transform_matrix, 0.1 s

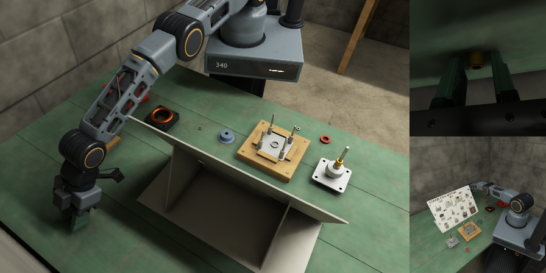R 698 -329 822, 41 -21 -89, 46 89 0, 32. Base. Camera 967 16 1465, -66 -10 -74, -16 99 1
matrix: -0.789 0.462 0.406 0.698 0.409 0.887 -0.214 -0.329 -0.459 -0.003 -0.889 0.822; gripper: 0.032
base: 0.000 0.000 0.000

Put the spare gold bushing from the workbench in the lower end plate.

matrix: -0.788 0.462 0.407 0.698 0.409 0.887 -0.215 -0.329 -0.460 -0.003 -0.888 0.822; gripper: 0.000
